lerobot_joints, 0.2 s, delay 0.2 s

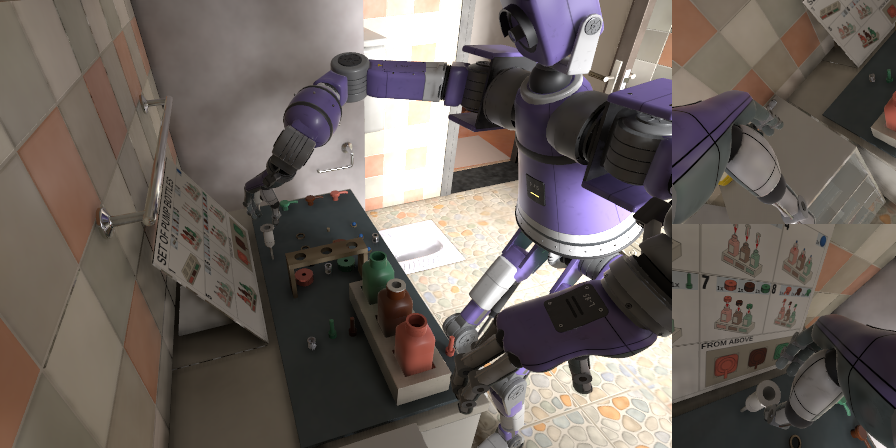R joints 122 40 -108 88 60 -87 109, 601 -270 961, -1 0 -100, 54 -84 0, 44, tips 15 17 125, 24 76 126, 7 76 126, -10 40 66. L joints 112 80 -65 95 99 -76 -12, 492 393 1123, 0 0 -100, -89 46 0, 96, tips 15 12 123, 21 -106 124, 4 -106 125, -13 -107 122. Torso joints 436. Base. Camera 744 548 1497, -30 -76 -57, -92 40 -5
{"right_j1.pos": 122.1, "right_j2.pos": 40.3, "right_j3.pos": -108.0, "right_j4.pos": 88.2, "right_j5.pos": 60.0, "right_j6.pos": -87.4, "right_j7.pos": 108.8, "right_grip.pos": 46, "right_thumb_x.pos": 14.5, "right_thumb_y.pos": 17.1, "right_thumb_z.pos": 124.7, "right_index_x.pos": 24.1, "right_index_y.pos": 76.1, "right_index_z.pos": 125.6, "right_middle_x.pos": 6.6, "right_middle_y.pos": 76.0, "right_middle_z.pos": 125.8, "right_ring_x.pos": -9.9, "right_ring_y.pos": 40.4, "right_ring_z.pos": 65.6, "left_j1.pos": 112.3, "left_j2.pos": 80.3, "left_j3.pos": -64.5, "left_j4.pos": 95.3, "left_j5.pos": 99.1, "left_j6.pos": -76.3, "left_j7.pos": -11.7, "left_grip.pos": 100, "left_thumb_x.pos": 15.0, "left_thumb_y.pos": 12.0, "left_thumb_z.pos": 123.1, "left_index_x.pos": 21.1, "left_index_y.pos": -105.6, "left_index_z.pos": 124.2, "left_middle_x.pos": 4.0, "left_middle_y.pos": -106.2, "left_middle_z.pos": 125.3, "left_ring_x.pos": -12.5, "left_ring_y.pos": -106.9, "left_ring_z.pos": 121.5, "t1.pos": 436.1, "forward.pos": 0.0, "left.pos": 0.0, "turn_left.pos": 0.0}

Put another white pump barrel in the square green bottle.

{"right_j1.pos": 120.3, "right_j2.pos": 40.0, "right_j3.pos": -108.3, "right_j4.pos": 87.7, "right_j5.pos": 58.6, "right_j6.pos": -86.3, "right_j7.pos": 109.6, "right_grip.pos": 46, "right_thumb_x.pos": 14.6, "right_thumb_y.pos": 17.0, "right_thumb_z.pos": 124.7, "right_index_x.pos": 24.1, "right_index_y.pos": 76.1, "right_index_z.pos": 125.6, "right_middle_x.pos": 6.6, "right_middle_y.pos": 76.0, "right_middle_z.pos": 125.8, "right_ring_x.pos": -10.0, "right_ring_y.pos": 40.4, "right_ring_z.pos": 65.7, "left_j1.pos": 112.3, "left_j2.pos": 80.3, "left_j3.pos": -64.6, "left_j4.pos": 95.3, "left_j5.pos": 99.1, "left_j6.pos": -76.3, "left_j7.pos": -11.7, "left_grip.pos": 100, "left_thumb_x.pos": 15.0, "left_thumb_y.pos": 12.0, "left_thumb_z.pos": 123.1, "left_index_x.pos": 21.1, "left_index_y.pos": -105.6, "left_index_z.pos": 124.2, "left_middle_x.pos": 4.0, "left_middle_y.pos": -106.2, "left_middle_z.pos": 125.3, "left_ring_x.pos": -12.6, "left_ring_y.pos": -106.9, "left_ring_z.pos": 121.5, "t1.pos": 436.1, "forward.pos": -0.1, "left.pos": -0.1, "turn_left.pos": 0.0}
